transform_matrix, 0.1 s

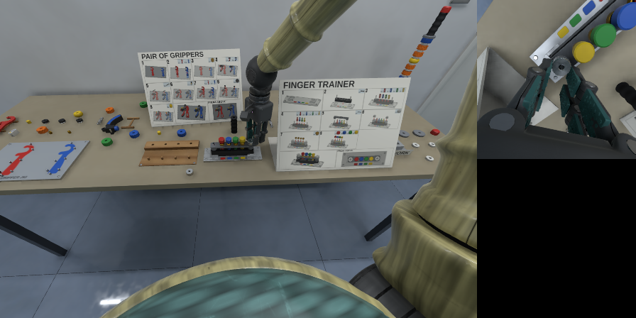R 619 -241 76, 1 0 -100, 95 30 1, 24. Base. Head -17 46. Camera 127 -24 512, 66 -20 -72, -29 -96 0
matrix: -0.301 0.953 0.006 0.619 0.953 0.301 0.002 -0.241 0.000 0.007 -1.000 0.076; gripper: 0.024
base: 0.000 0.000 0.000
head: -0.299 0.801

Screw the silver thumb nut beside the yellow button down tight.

matrix: -0.149 0.989 0.006 0.616 0.989 0.149 0.002 -0.242 0.001 0.007 -1.000 0.077; gripper: 0.013
